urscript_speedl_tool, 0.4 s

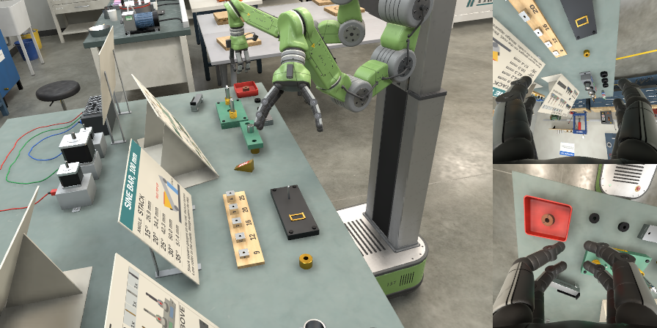R -76 589 1704, 0 100 1, 39 1 -92, 28, tips 18 -22 146, 18 22 147, -18 21 147, -18 -22 147. L 65 452 876, -14 77 -63, 98 0 -22, 126, tips 18 74 147, 18 -74 147, -18 -74 147, -18 74 147. Base. Camera 737, -5 54 84, 100 8 0

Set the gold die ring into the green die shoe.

speedl(in_tool([-0.125, 0.201, -0.002, -0.01, -0.01, -0.63]), a=5) # right
rq_move(198) # right
set_thumb([0.000, 0.000, 0.000]) # right
set_index([0.000, 0.000, 0.000]) # right
set_middle([0.000, 0.000, 0.000]) # right
set_ring([0.000, 0.000, 0.000]) # right
speedl(in_tool([0.000, 0.000, 0.001, 0.00, 0.00, 0.00]), a=5) # left
rq_move(0) # left
set_thumb([0.000, 0.000, 0.000]) # left
set_index([0.000, 0.000, 0.000]) # left
set_middle([0.000, 0.000, 0.000]) # left
set_ring([0.000, 0.000, 0.000]) # left
set_base([0.000, 0.000, 0.000])
